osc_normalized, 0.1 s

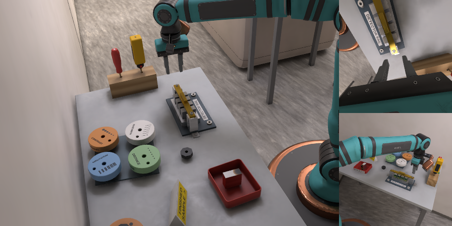R 444 -492 982, 0 0 -100, 91 -41 0, 38. Camera 1033 424 1672, -40 -66 -63, -81 57 -9

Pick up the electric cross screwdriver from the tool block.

[-0.005, -0.111, 0.128, -0.003, -0.002, -0.270, 0.15]
